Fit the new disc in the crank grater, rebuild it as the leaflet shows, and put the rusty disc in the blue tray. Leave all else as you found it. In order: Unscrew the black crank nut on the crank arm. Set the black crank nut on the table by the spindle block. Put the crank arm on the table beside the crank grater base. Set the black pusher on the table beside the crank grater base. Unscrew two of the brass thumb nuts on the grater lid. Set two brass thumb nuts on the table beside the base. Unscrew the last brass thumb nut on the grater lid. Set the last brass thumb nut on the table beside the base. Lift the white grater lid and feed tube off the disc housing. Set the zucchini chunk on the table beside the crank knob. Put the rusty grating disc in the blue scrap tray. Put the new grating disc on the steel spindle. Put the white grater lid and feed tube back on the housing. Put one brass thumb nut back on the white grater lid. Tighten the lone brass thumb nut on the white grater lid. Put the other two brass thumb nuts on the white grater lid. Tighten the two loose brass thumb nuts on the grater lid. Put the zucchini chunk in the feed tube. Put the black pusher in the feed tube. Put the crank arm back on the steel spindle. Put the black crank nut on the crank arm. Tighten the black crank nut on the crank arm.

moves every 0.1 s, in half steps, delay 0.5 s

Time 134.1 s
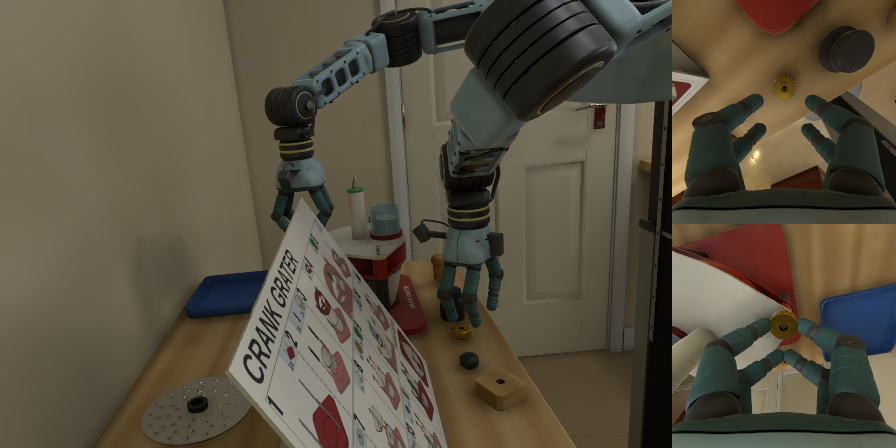C516 R476567474500600500400500499023t519480631i519520631m481506626r481494626e530487523 L540591433501600500562500579042t518529631i519471631m481471631r481529631e541500366

hold
hold
Rt500510497i500484495m500497499r500504499
R504496500500502500500t500503499i500495499m500499500r500501500
R504498502500504500500t500499500i500501500m500501500r500499500
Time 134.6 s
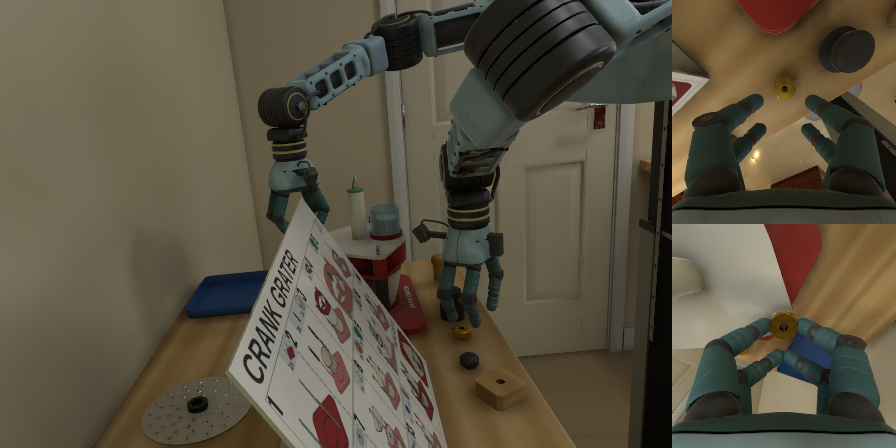C516 R474567473500600500412500452023t519480631i519520631m481506626r481494626e529488522 L540591432501600500562500579042t518529631i519471631m481471631r481529631e541500366

R504498502500506500500t500497500i500503500m500503500r500497500
R504498502500510500500t500495500i500504499m500505500r500495500
R506498502500520500500t500494500i500505499m500512502r500488502
R512498503500558500500t499497500i500503499m500513503r500486503
R520498503500600500500i500501500m500512503r500488503
R524498502500632500500m500508502r500492502e501486512
R526498498500648500500t500501500m500505502r500495502
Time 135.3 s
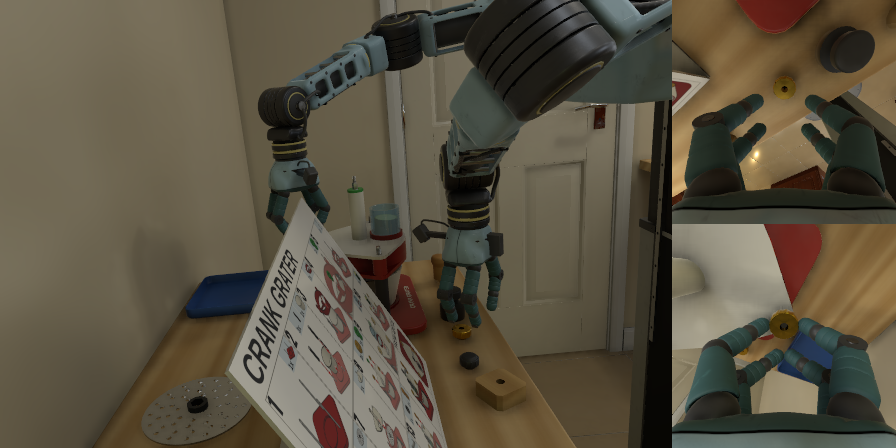C516 R474567474500600500411500455030t519477631i519523631m481509626r481491627e529488522 L540591433501600500562500579042t518529631i519471631m481471631r481529631e541500366

R526498494500652500500
R525498490500656500500m500502501
R521500485500656500500
R517500481500656500500
R514498479500656500500
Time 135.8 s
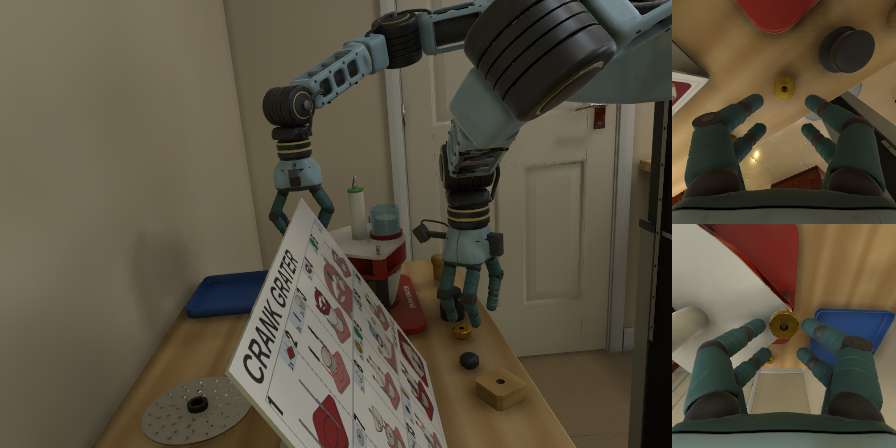C516 R477566474500600500401500515036t518474631i519526631m481524630r481476630e530486524 L540591433501600500562500579042t518529631i519471631m481471631r481529631e541500366

R510498477500656500500
R504498474500656500500e496492470
R498498476500654500500e496496468
R492498477500654500500
R489500481500654500500
